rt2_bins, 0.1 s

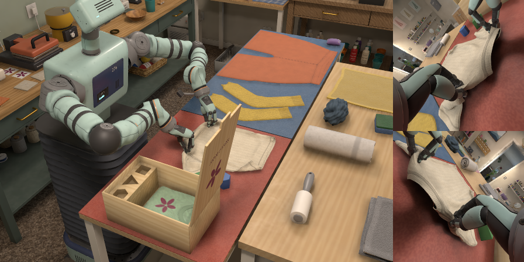R 448 -14 37, 7 3 -100, 94 33 8, 0, tips 14 32 105, 18 43 106, 3 37 105. L 449 168 35, 7 -3 -100, -89 44 -7, 0, tips 13 -29 105, 18 -41 105, 3 -42 106. Base. Camera 1076 -1083 1004, -39 71 -58, 89 46 -3

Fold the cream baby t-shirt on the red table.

0 123 130 128 128 130 132 255 128 128 128 128 128 128 128 128 128 123 129 127 129 129 126 255 128 128 128 128 128 128 128 128 128 128 128 128
